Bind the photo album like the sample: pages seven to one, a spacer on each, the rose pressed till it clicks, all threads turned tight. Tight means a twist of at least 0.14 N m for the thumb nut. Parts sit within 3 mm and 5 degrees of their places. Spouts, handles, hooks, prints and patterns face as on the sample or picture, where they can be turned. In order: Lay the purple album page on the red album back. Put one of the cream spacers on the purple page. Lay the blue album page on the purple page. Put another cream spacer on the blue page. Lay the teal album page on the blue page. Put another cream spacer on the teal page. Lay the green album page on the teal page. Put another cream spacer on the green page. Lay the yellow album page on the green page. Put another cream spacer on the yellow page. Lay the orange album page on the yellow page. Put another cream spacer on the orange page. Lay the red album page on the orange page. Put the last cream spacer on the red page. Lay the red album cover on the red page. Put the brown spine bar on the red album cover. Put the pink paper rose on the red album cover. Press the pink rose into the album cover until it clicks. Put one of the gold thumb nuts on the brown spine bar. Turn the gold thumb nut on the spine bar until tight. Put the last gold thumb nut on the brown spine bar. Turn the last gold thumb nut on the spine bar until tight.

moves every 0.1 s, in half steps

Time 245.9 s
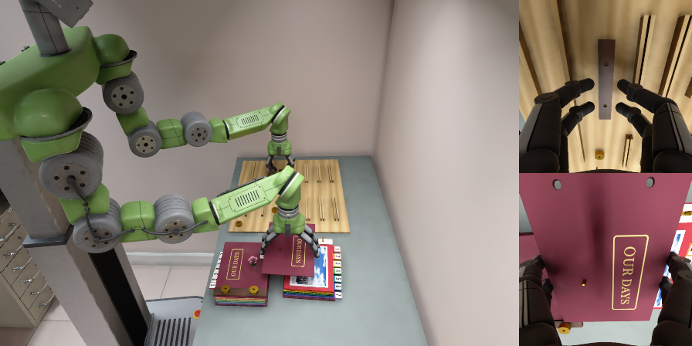C535 R512710445500600500599500486126t518419642i518582642m482582642r482419642e438652422 L510714555500600500599500489029t518523647i518477647m482477647r482523647e439645526

hold
hold
R499498497 L498498495
R499498496
hold
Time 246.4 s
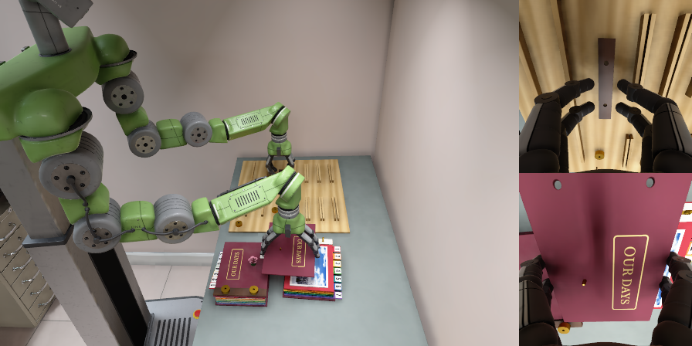C535 R512710445500600500599500486126t518419642i518582642m482582642r482419642e438652421 L510714554500600500599500489029t518523647i518477647m482477647r482523647e438645525

hold
hold
R506496496
R514498490
R526500482
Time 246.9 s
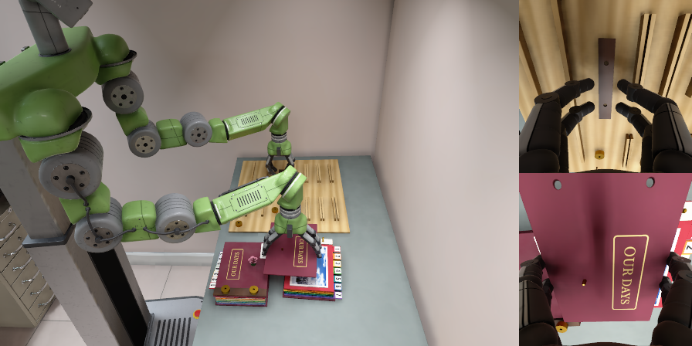C535 R514710444500600500599500486126t518419642i518582642m482582642r482419642e440652421 L510714554500600500599500489029t518523647i518477647m482477647r482523647e438645525

R536500477499500502500 L499498497
R541500474497500501500
R539502474
R531504479 L498504499
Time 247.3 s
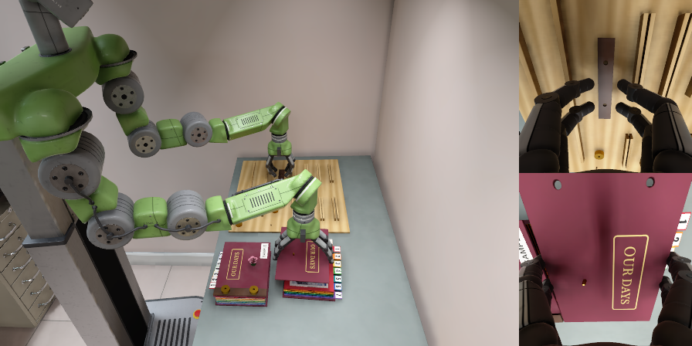C535 R522711439499600499599501486126t518419642i518582642m482582642r482419642e448649421 L510714554500600500599500489029t518523647i518477647m482477647r482523647e438645525

R521504484 L496510499
R510504491 L496516499
R503502497 L496520499
R498504499 L499522497
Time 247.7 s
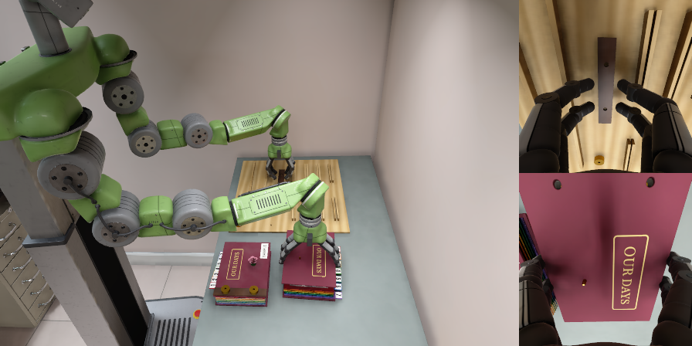C535 R526712437499600499599501486126t518419642i518582642m482582642r482419642e451648421 L510718554500600500599500489029t518523647i518477647m482477647r482523647e439647525

R498506499 L499520497
R498508499 L499514497
R498508499 L498506499
R496508499
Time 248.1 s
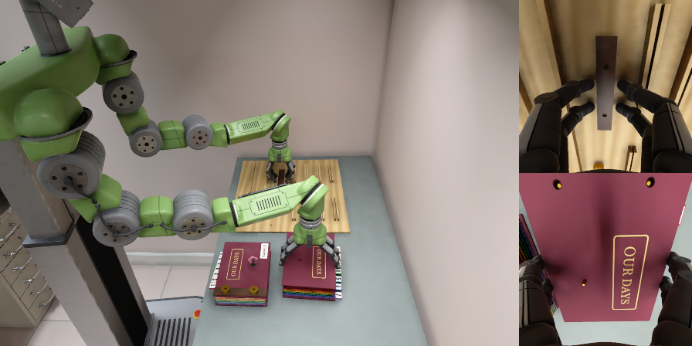C535 R526715437499600499599500486126t518419642i518582642m482582642r482419642e451649421 L510722554500600500599500489029t518523647i518477647m482477647r482523647e439648526

R499510497
R499512497
R498512499
hold
